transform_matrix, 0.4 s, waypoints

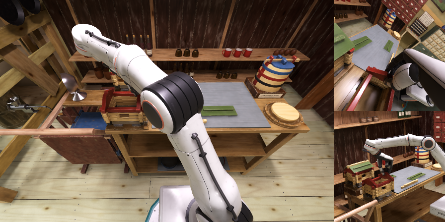R 544 286 187, 0 -2 -100, -1 -100 2, 13, tips 21 51 177, 33 85 178, 9 84 178, -14 61 79, -31 59 72. Base. Camera 20 157 634, 67 -1 -74, -1 -100 0
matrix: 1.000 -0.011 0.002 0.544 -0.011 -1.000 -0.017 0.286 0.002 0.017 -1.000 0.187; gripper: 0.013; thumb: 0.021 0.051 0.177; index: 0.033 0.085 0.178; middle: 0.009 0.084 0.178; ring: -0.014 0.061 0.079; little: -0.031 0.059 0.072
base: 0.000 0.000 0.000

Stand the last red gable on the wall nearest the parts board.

matrix: 1.000 -0.013 0.003 0.544 -0.013 -1.000 -0.010 0.286 0.003 0.010 -1.000 0.183; gripper: 0.000; thumb: 0.021 0.056 0.176; index: 0.033 0.083 0.177; middle: 0.009 0.082 0.176; little: -0.030 0.059 0.072
base: 0.000 0.000 0.001
